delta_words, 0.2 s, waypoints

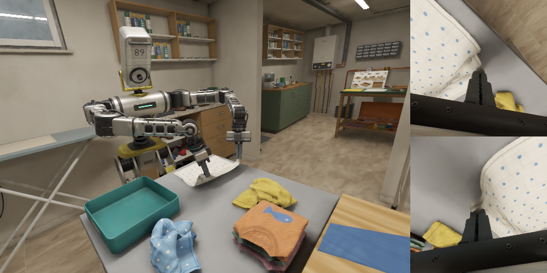R -22 389 687, 24 97 5, -27 2 96, 2. L 134 389 831, -6 97 -24, 95 -2 -31, 2. Base. Camera 460, -2 31 95, 100 7 0

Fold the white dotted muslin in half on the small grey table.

R left 11 up 12 away 11 tipnear 1 ccw 5 tipleft 1 close 2 L left 11 up 12 away 11 tipaway 1 cw 5 tipright 1 close 2 B500500500
